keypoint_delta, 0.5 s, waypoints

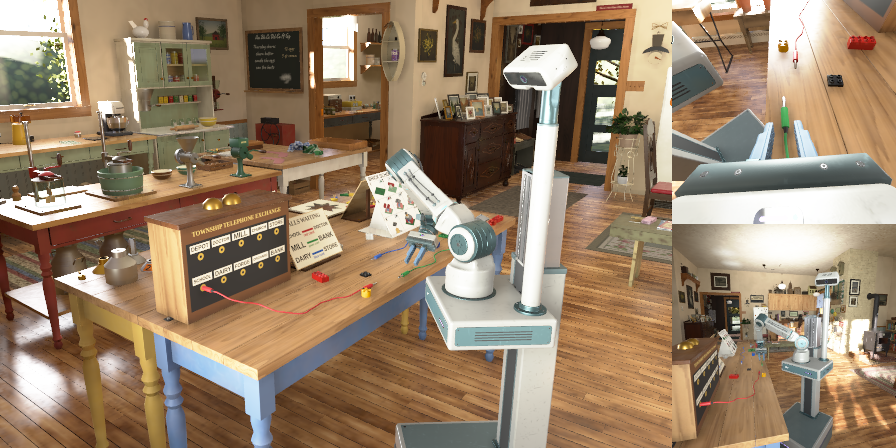R 278 702 1944, -48 60 -63, -79 0 61, 28. Base. Camera 746, 0 27 96, 100 1 0

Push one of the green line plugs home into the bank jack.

R478513476501501501502502501 B500500500
